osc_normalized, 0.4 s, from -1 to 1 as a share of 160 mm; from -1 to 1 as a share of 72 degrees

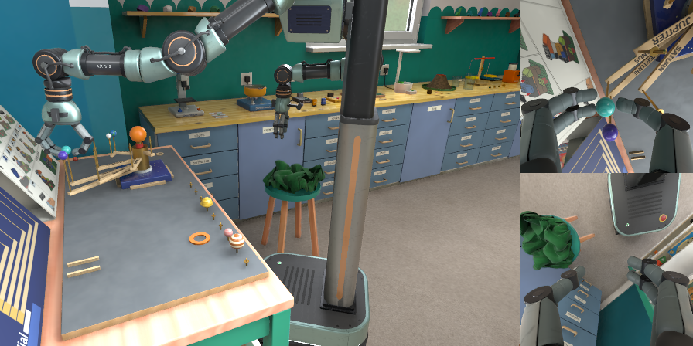R 175 -254 47, 0 -3 -100, 13 99 -3, 60, tips 0 -39 146, 12 38 146, -12 38 146. L 634 419 141, 6 2 -100, -95 -30 -6, 24, tips 0 21 129, 12 -19 131, -12 -20 131. Base. Camera -64 1181 477, 21 -90 -39, -97 -23 1

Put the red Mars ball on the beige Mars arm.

[0.000, 0.000, 0.000, 0.000, 0.000, 0.000, 0.05, 0.000, 0.000, 0.000, 0.000, 0.000, 0.000, 0.000, 0.000, 0.000, -0.007, 0.002, 0.114, 0.000, 0.000, 0.000, 0.62, 0.000, 0.000, 0.000, 0.000, 0.000, 0.000, 0.000, 0.000, 0.000, 0.000, 0.000, 0.000]
